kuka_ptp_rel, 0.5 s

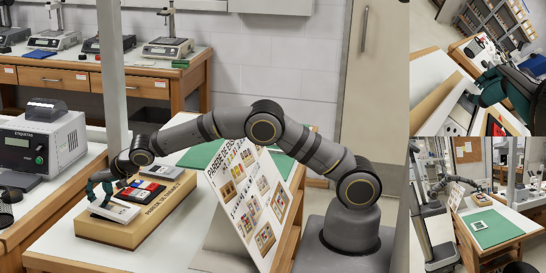R joints -15 50 -8 65 -15 21 27, 706 93 87, 17 -2 -99, 98 -6 17, 18, tips 12 25 104, 17 56 105, 3 56 105. Torso joints 584. Base. Camera 18 1205 793, 31 -87 -38, -94 -33 0

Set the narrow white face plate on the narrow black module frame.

PTP_REL {A1 -0.02, A2 -0.39, A3 0.08, A4 -0.06, A5 0.03, A6 0.43, A7 -0.11}
GRIP(28.7)
SET_thumb({thumb_x -1.7, thumb_y -22.8, thumb_z 5.5})
SET_index({index_x 0.6, index_y 14.7, index_z 3.5})
SET_middle({middle_x -0.5, middle_y 11.4, middle_z 3.2})
